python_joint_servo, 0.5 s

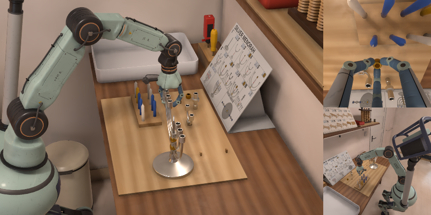R joints -12 20 90 -3 59 -41, 497 106 71, 0 0 -100, 58 81 0, 17, tips 0 -15 146, 14 8 146, -16 9 146. Torso joints 143. Base. Camera 26 -1601 1201, 21 81 -54, 97 -25 0
arm.servo_j([-0.215, 0.352, 1.563, -0.055, 1.029, -0.712])
arm.gripper.move(0.017)
arm.move_thumb(0.000, -0.015, 0.146)
arm.move_index(0.014, 0.008, 0.146)
arm.move_middle(-0.016, 0.009, 0.146)
torso.move(0.143)
base.move(0.000, 0.000, 0.000)

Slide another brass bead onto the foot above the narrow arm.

arm.servo_j([-0.152, 0.220, 1.433, -0.036, 1.291, -0.793])
arm.gripper.move(0.002)
arm.move_thumb(0.000, -0.004, 0.140)
arm.move_index(0.000, 0.000, 0.138)
arm.move_middle(-0.002, 0.000, 0.138)
